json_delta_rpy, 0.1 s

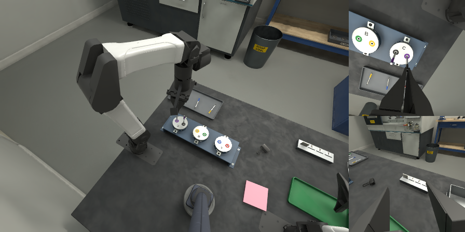R 283 -368 128, 80 53 -27, 58 -81 14, 75. L 223 211 127, 0 1 -100, -17 98 1, 4. Camera -99 36 633, 48 28 -83, 51 -86 0

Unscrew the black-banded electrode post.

{"left": {"position": {"x": -0.2, "y": 0.8, "z": 0.0}, "rotation": {"roll": -0.1, "pitch": 0.1, "yaw": 12.2}, "grip": 0.00}}
